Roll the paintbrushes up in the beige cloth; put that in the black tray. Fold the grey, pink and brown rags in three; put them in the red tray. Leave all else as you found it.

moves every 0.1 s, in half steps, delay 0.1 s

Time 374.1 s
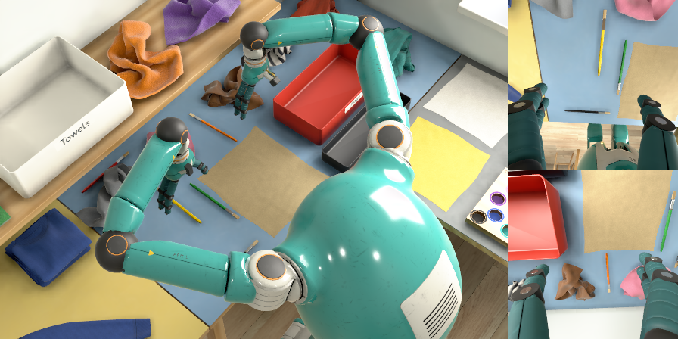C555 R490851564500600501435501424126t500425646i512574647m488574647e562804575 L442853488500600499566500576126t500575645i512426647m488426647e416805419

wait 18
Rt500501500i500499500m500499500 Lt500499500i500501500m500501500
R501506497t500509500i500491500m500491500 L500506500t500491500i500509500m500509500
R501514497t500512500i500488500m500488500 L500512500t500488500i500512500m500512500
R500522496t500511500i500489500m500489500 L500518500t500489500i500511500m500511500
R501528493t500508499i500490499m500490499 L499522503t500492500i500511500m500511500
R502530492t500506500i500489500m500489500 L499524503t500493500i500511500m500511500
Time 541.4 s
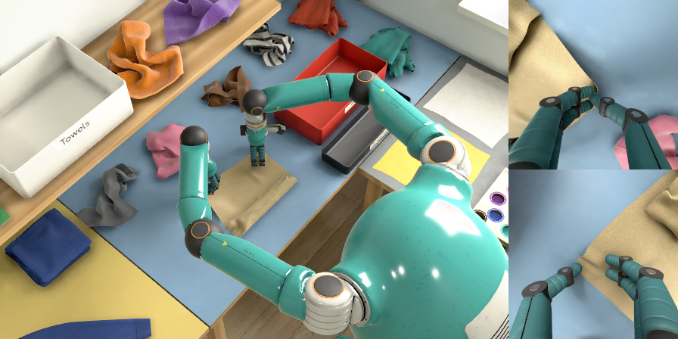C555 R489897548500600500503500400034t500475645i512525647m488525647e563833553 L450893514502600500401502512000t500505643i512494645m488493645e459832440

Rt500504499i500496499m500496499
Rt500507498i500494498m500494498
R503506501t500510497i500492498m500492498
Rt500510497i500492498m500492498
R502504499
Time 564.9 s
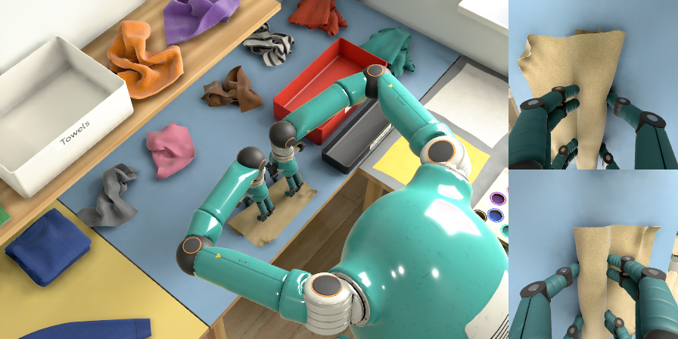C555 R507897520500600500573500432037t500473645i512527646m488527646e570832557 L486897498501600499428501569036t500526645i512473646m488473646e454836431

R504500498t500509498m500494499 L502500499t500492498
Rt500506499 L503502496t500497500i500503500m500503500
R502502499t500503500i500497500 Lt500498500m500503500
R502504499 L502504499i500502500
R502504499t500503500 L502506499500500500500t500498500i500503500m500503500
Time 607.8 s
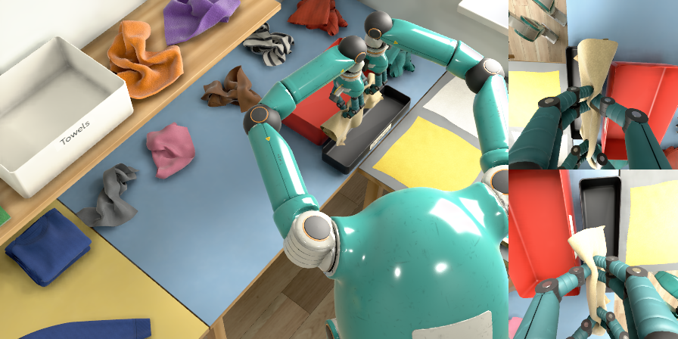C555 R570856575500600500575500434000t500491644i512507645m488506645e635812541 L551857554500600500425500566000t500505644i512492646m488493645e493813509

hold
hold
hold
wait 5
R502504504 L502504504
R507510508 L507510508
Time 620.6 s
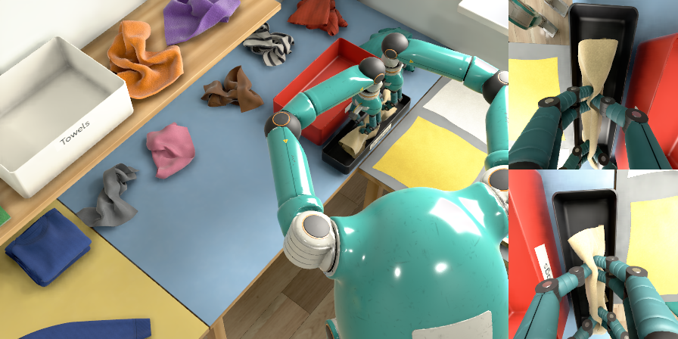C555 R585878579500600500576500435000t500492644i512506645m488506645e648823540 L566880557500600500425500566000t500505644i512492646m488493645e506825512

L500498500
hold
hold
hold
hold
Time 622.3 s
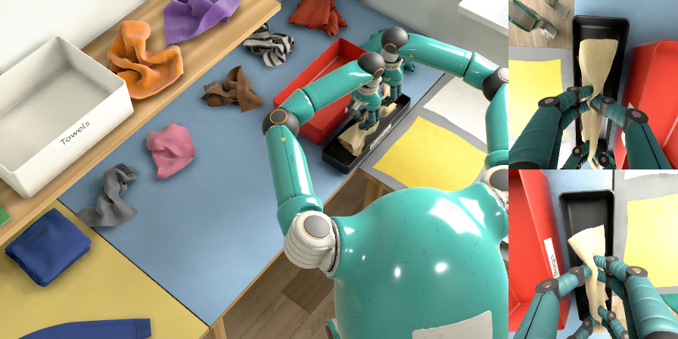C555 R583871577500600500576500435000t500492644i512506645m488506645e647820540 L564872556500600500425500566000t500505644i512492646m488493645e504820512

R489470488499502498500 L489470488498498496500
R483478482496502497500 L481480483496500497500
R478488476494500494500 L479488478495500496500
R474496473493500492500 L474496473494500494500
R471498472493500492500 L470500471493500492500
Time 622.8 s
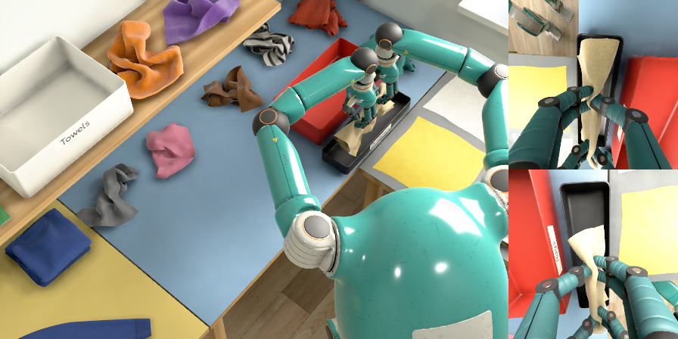C555 R578866572504600497575495434000t500492644i512506645m488506645e641817541 L559867550504600497424505565000t500505644i512492646m488493645e496819510

R473498471494500494500 L470498471493500492500
R473498471494500494500 L473498471493500492500
R472498470493500492500e468484499 L473498471492500493500
R472498470493500492500e465474499 L471500472492500493500
R473498471493500492500e465482499 L470500471494500494500
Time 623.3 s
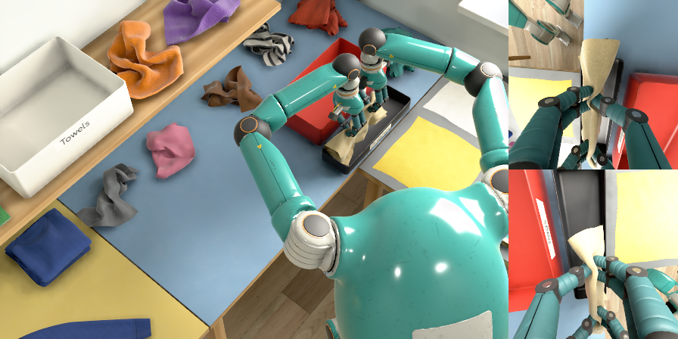C555 R570865564510599491575487435000t500492644i512507645m488506645e633814541 L552867542511599491425514564000t500505644i512492646m488493645e485821506

R473500471493500492500e465494499 L472500470494500494500
R472500470493500492500e462490498 L473498471493502492500
R470498471494500494500e468482495 L473498471493502492500
R473498471494500494500e463482495 L472500470492500493500
R473498471494500494500e465486494 L473498471492500493500
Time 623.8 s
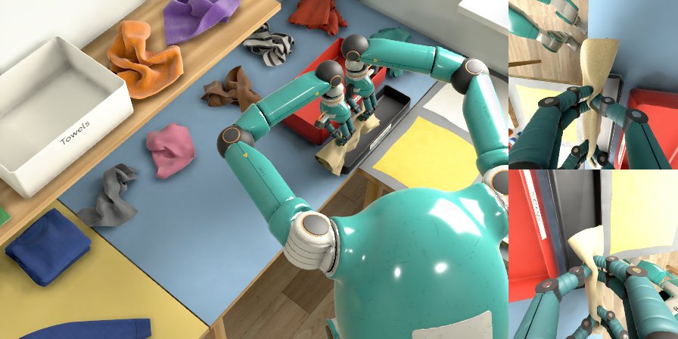C555 R563865556517598486573478436000t500492644i512507645m488506645e623811540 L544866534517597486426522564000t500505644i512492646m488493645e475824500

R472498470493500495500e462484493 L471500472493500492500
R473502471492500493500e459490493 L472502470493500492500
R471498472493500492500 L473498471493500492500
R473502471492500490500e453494489 L473502471492500493500
R473504471492500490500e454490486 L471504472491500491500
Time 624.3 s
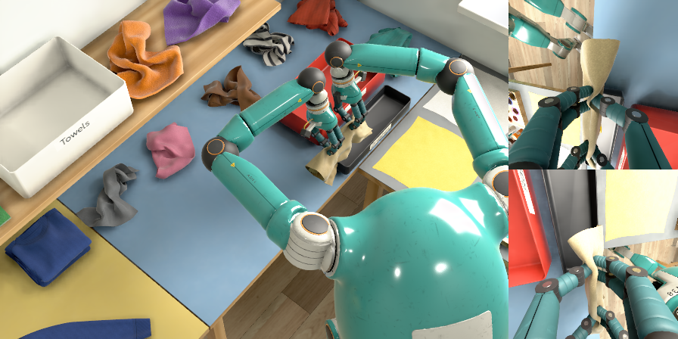C555 R556865548524595479571468438000t500492643i512507645m488506645e612808538 L537866526524595480428532562000t500505644i512492646m488493645e465826493

R473506471492500489500e450494484 L471508472490500490500
R473510471489500488500e449502482 L473510471489500488500
R471510472489500488500e443502479 L472510474489500488500
R471510472489500488500e441502475 L471512472489500488500
R471508472489498488500e441502471 L471510472489500488500
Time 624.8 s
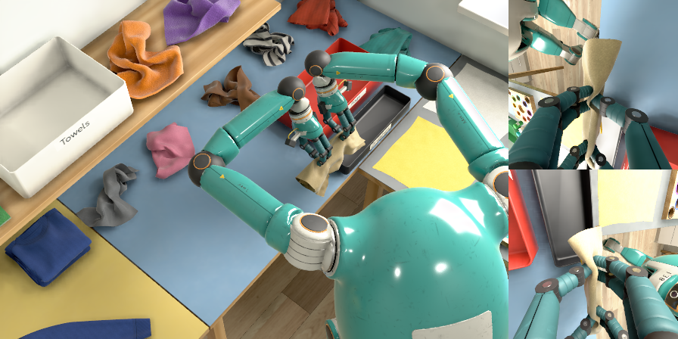C555 R548867540534589470567455441000t500492643i512507645m488506645e598808532 L530869518534589471432545558000t500505644i512492646m488493645e457830484

R473510471489500488500e443512472 L473510471489502488500
R473510471491500487500e444520469 L474510473489502488500
R472510474492500489500e442520465 L472510474489500488500
R473512471489500488500e439524458 L471512472489500488500
R475512470489500488500e432522451 L474512473491500487500
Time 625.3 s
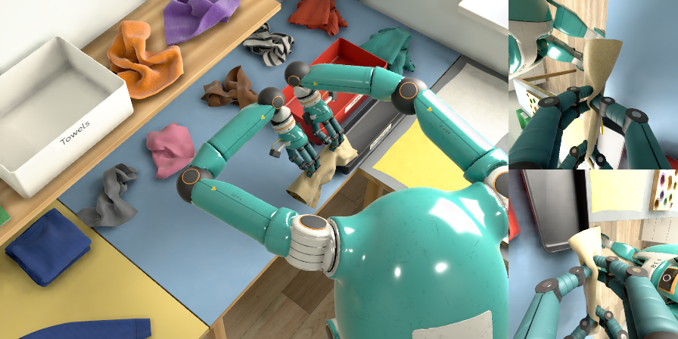C555 R541870533544581461561442447000t500492643i512507645m488506645e582812523 L522871511544581462439558553000t500505644i512492646m488493645e451833475

R485514476489500488500e438516445 L480508479492500490500
R491508484493500492500e452504453 L486504487494500494500
R488500495499500498500e466502459 L492502490495500496500
R491496500e481500474 L495502496
R496498500501498502500
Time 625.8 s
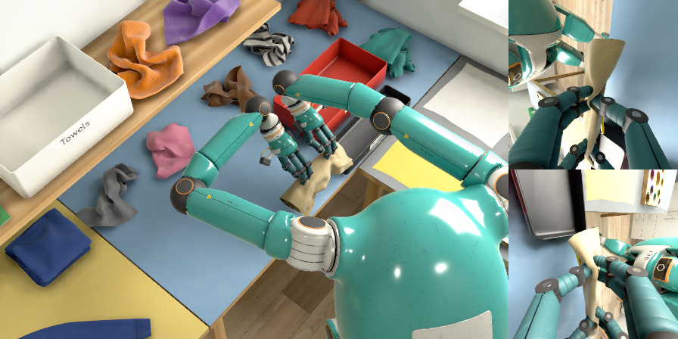C555 R538871529548577457558436450000t500492643i512507645m488506645e570815512 L519872507549576458442565550000t500505644i512492646m488493645e448834471

L500500500
hold
R500500500
hold
hold
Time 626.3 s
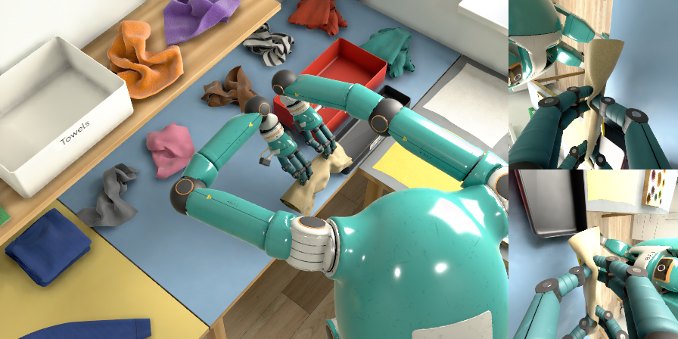C555 R537871529548577458558436450000t500492643i512507645m488506645e570814512 L519873507549576458442564550000t500505644i512492646m488493645e448834470

hold
hold
hold
hold
hold
hold
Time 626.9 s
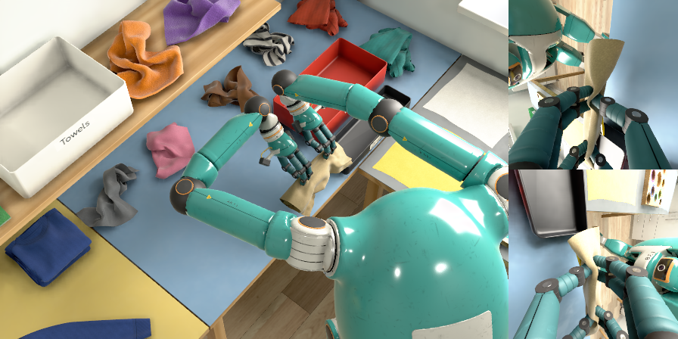C555 R537871529548577458558436450000t500492643i512507645m488506645e570814512 L519873507549576458442564550000t500505644i512492646m488493645e448834470

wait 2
R501500502504502503500 L500500500504500503500
R503502501506502506500 L500502500507500508500
R502502499510500510500e528444521 L502502499508500511500
R502504499512500514500 L502504499512500514500
R502504499513500516500 L503504501513500516500
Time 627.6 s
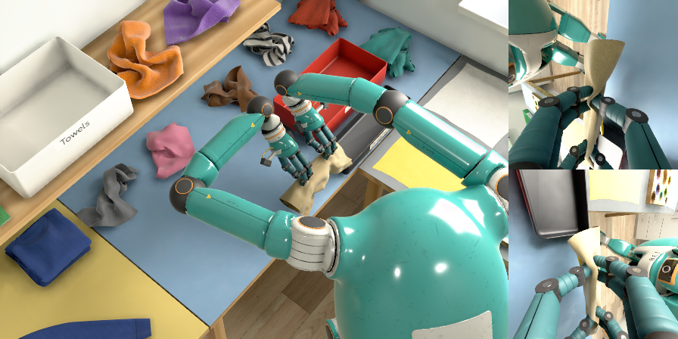C555 R538871529544582462562442446000t500492643i512507645m488506645e575803515 L519873507544581462438558553000t500505644i512492646m488493645e448832470

R502506499513500516500e534450516 L503504501513500516500
R502504499513500516500 L502504499513500516500
R502504499513500516500e539462517 L502504499513500516500
R502504499513502516500 L503504501513500516500
R503506501513502516500 L503504501513500516500
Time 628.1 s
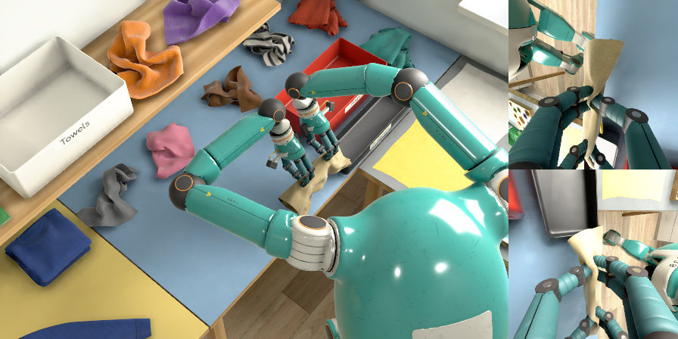C555 R538873529531591473569459440000t500492643i512507645m488506645e585791519 L519875507531591473431541560000t500505644i512492646m488493645e448829471

R503506501513500516500 L502506499513500516500
R504506500513500516500e532470508 L502506499515500515500
R504508500513500516500e534478511 L504508500513500516500
R504510503515500515500e532478508 L505510502513500516500
R504512503515500515500 L504512503513500516500
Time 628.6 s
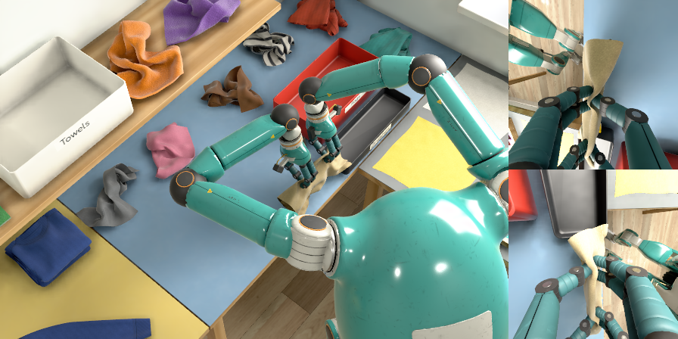C555 R538876529517597485573477436000t500492643i512507645m488506645e593784521 L520877508517597485426523564000t500505644i512492646m488493645e449828474

R505512502513500516500 L504512503513500516500
R506514503513500516500e529484507 L505514502513500516500
R507512505513502516500e531490511 L506512503513500516500
R505512502509502513500e524496510 L505510504511500512500
R504508503508500510500e515498507 L503508501509500509500
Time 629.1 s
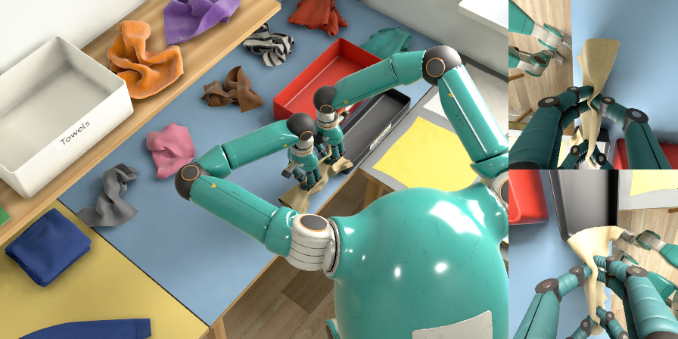C555 R540879530503600497575496434000t500492643i512507645m488506645e600780522 L521880509503600497425504565000t500505644i512492646m488493645e452828478

Re509498504
R500502500
hold
hold
hold
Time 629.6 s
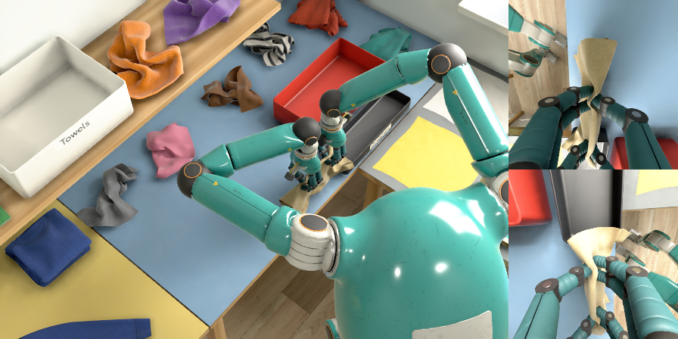C555 R540880530500600500575500434000t500492644i512506645m488506645e601780523 L521881509500600500424500566000t500505644i512492646m488493645e452828479

hold
hold
R501500502 L501500502
R502500504 L504500503
R505500504 L505500504
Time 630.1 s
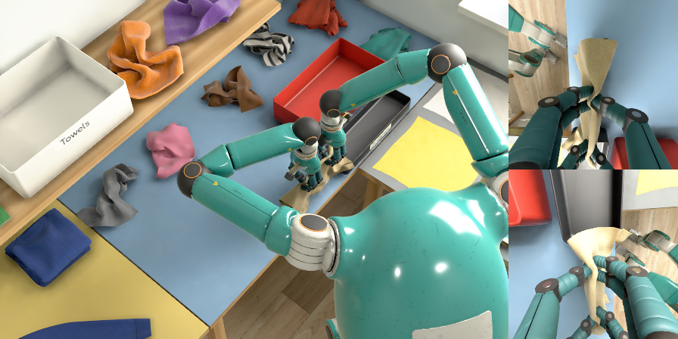C555 R540880530500600500575500434000t500492644i512506645m488506645e601780523 L521881509500600500424500565000t500505644i512492646m488493645e453828479

R506500506 L506500506
R506500506 L506500506
R507500508 L506500506
R507500508 L507500508
R507502508 L507500508
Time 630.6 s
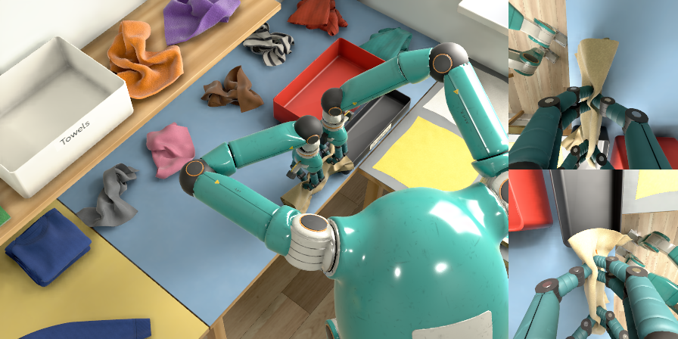C555 R541880532500600500575500434000t500492644i512506645m488506645e602780524 L522881510500600500424500566000t500505644i512492646m488493645e454829481

R507502508 L506500506
R506500506 L506500506
R506500506 L506500506
R506500506 L506500506
R505500509 L506500506498500501500
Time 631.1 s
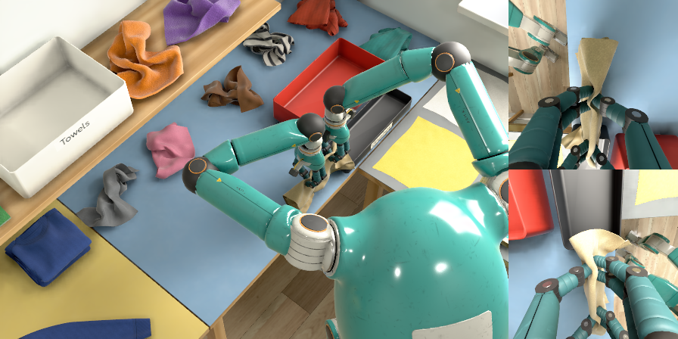C555 R543880534500600500575499434000t500492644i512506645m488506645e604780524 L524881512500600500424500566000t500505644i512492646m488493645e456830483

R505500509 L506500506
R507500508 L507500508
R506500506502500499500 L507500508
R506500506 L506500506
R506500506 L506500506
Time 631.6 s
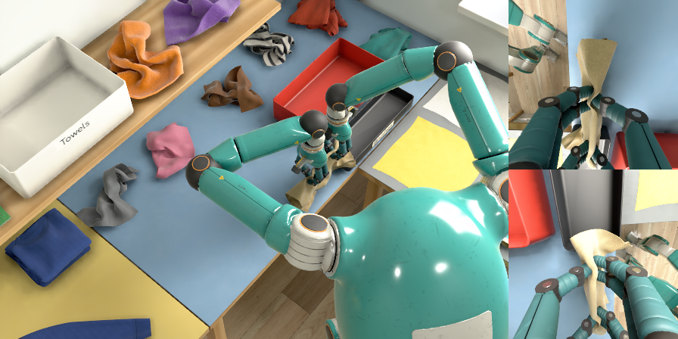C555 R544880536501600500575500434000t500492644i512506645m488506645e605780525 L525881514500600500425500566000t500505644i512492646m488493645e458830485

R507500508 L506500506
R506502506 L507500508
R504502507 L507500508
R504500507 L506500506
R507500508 L506500506
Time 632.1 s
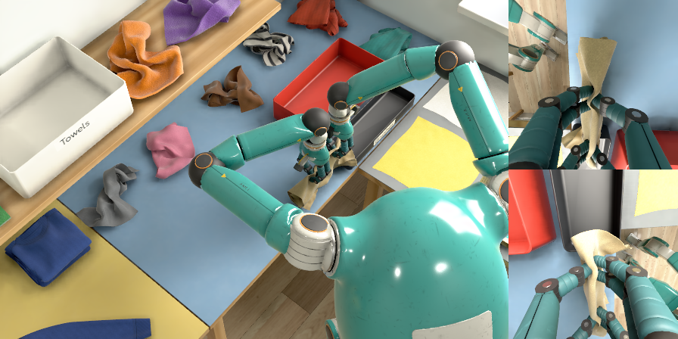C555 R546880538501600500575500434000t500492644i512506645m488506645e606780526 L527881516500600500425500566000t500505644i512492646m488493645e459830487

R507500508 L506500506
R507500508 L506502506
R507500508 L506502506
R506502506 L507500508
R506502506 L505500509
